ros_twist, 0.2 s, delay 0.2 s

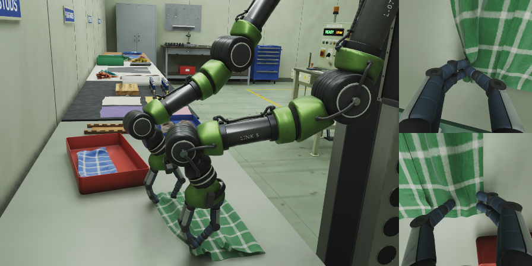R 491 -103 838, -2 0 -100, 99 14 -2, 38, tips 0 -28 145, 12 28 147, -12 27 147. L 454 159 854, 15 1 -99, -99 -4 -15, 0, tips 0 7 146, 12 -5 146, -12 -5 147. Base. Camera 619 836 1316, -22 -93 -29, -97 22 4

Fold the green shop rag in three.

right_twist: {linear: {x: 0.002, y: -0.004, z: -0.006}, angular: {x: 0.00, y: 0.00, z: 0.00}}
right_gripper: {position: 0.038}
right_thumb: {thumb_x: 0.000, thumb_y: 0.000, thumb_z: 0.000}
right_index: {index_x: 0.000, index_y: 0.000, index_z: 0.000}
right_middle: {middle_x: 0.000, middle_y: 0.000, middle_z: 0.000}
left_twist: {linear: {x: 0.000, y: 0.000, z: 0.000}, angular: {x: 0.00, y: 0.00, z: 0.00}}
left_gripper: {position: 0.001}
left_thumb: {thumb_x: 0.000, thumb_y: 0.000, thumb_z: 0.000}
left_index: {index_x: 0.000, index_y: 0.000, index_z: 0.000}
left_middle: {middle_x: 0.000, middle_y: 0.000, middle_z: 0.000}
cmd_vel: {linear: {x: 0.000, y: 0.000}, angular: {z: 0.00}}
